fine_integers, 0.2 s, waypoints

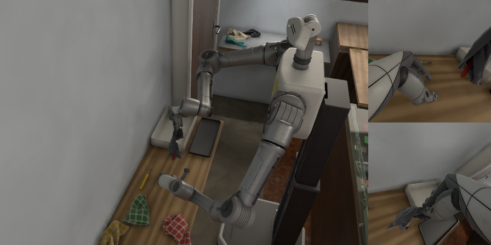R 558 48 262, 0 0 -100, 65 -76 0, 0, tips 17 41 135, 25 53 135, 6 53 137, -11 51 132. L 543 199 47, 0 -72 -70, -100 -1 0, 20, tips 14 -26 134, 17 -75 136, 7 -47 80, -11 -44 71. Base. Camera 178 1222 1371, 21 -72 -66, -96 -29 1
55849,4811,26206,29490,10795,-17,0,1686,4077,13495,2463,5305,13534,631,5271,13652,-1113,5123,13173,54303,19867,4737,17588,-17419,7376,1953,1442,-2550,13442,1665,-7529,13590,709,-4719,7998,-1099,-4357,7129,0,0,0

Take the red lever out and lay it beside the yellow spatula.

55855,4808,26198,29497,10796,-14,12,1985,6476,12494,2164,4093,13043,573,4480,13230,-1114,5118,13174,54956,18294,4520,17115,-16959,7910,1935,1505,-2538,13445,1655,-7546,13591,705,-4723,7998,-1098,-4356,7139,-1,1,3
